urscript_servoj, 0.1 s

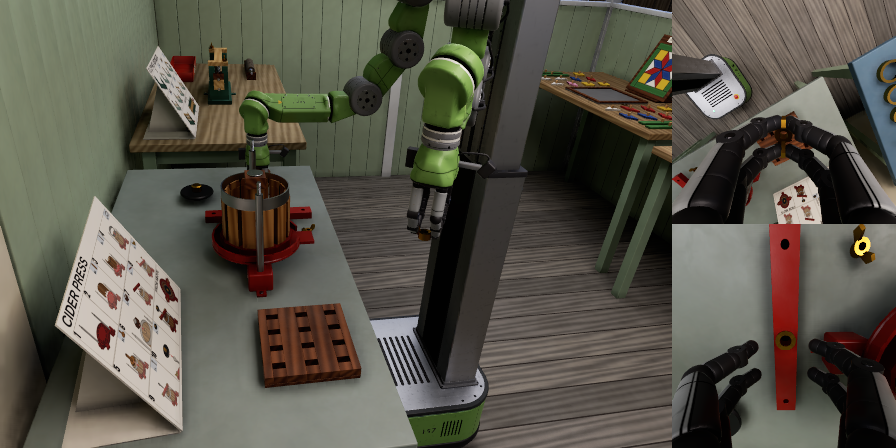R joints -5 4 21 66 144 111 57, 504 -163 91, 0 0 -100, -2 100 0, 55, tips 18 -36 147, 18 36 146, -18 35 146, -18 -36 146. L joints 62 -27 93 50 110 160 -75, 258 534 344, 0 -1 -100, 53 85 -1, 0, tips 18 7 147, 18 -8 147, -18 -8 146, -18 7 146. Torso joints 829. Base. Camera 578 1257 765, -19 -85 -48, -98 19 6
servoj([-0.0796, 0.0782, 0.3688, 1.1480, 2.5099, 1.9446, 0.9960]) # right
rq_move(143) # right
set_thumb([0.018, -0.036, 0.147]) # right
set_index([0.018, 0.036, 0.146]) # right
set_middle([-0.018, 0.035, 0.146]) # right
set_ring([-0.018, -0.036, 0.146]) # right
servoj([1.0882, -0.4737, 1.6313, 0.8812, 1.9128, 2.7931, -1.3067]) # left
rq_move(255) # left
set_thumb([0.018, 0.007, 0.147]) # left
set_index([0.018, -0.008, 0.147]) # left
set_middle([-0.018, -0.008, 0.146]) # left
set_ring([-0.018, 0.007, 0.146]) # left
set_torso([0.829])
set_base([0.000, 0.000, 0.0000])

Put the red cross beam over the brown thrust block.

servoj([-0.0821, 0.0926, 0.3382, 1.1279, 2.5360, 1.8931, 1.0237]) # right
rq_move(144) # right
set_index([0.018, 0.035, 0.146]) # right
set_ring([-0.018, -0.035, 0.146]) # right
servoj([1.0883, -0.4742, 1.6324, 0.8808, 1.9124, 2.7935, -1.3072]) # left
set_thumb([0.018, -0.011, 0.138]) # left
set_index([0.018, 0.018, 0.132]) # left
set_middle([-0.018, 0.015, 0.134]) # left
set_ring([-0.018, -0.014, 0.134]) # left
set_base([0.000, 0.000, 0.0002])
